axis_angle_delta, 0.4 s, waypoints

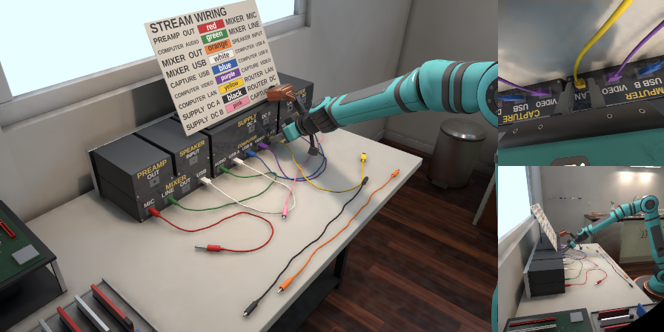R 890 -241 35, 77 2 -63, -2 100 1, 27. Camera 201 656 677, 56 -62 -56, -74 -67 0

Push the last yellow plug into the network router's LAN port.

position: -1.1 -0.1 2.1; rotation: 0.16 0.09 -0.98 0.5
